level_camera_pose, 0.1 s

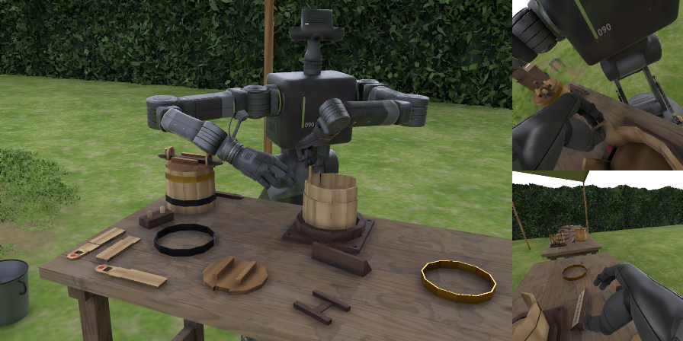R 73 411 1186, 66 72 22, 52 -23 -82, 54, tips 15 12 124, 23 81 125, 6 81 125, -10 41 66, -21 40 60. L 182 452 1431, 6 99 8, 58 3 -82, 4, tips 15 -37 124, 24 -56 125, 6 -55 125, -10 -43 56, -22 -42 51. Base. Camera 638, 0 31 95, 100 0 0
R518603546566572522552477418054t500500500i500500500m500500500r500500500l500500500 L545613608506599508558503418004t500500500i500500500m500500500r500500500l500500500 B500500500

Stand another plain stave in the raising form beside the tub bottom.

Rl499500500 L546615607506599509558504418000t500489496i499504498m500507497r500501500l501500500
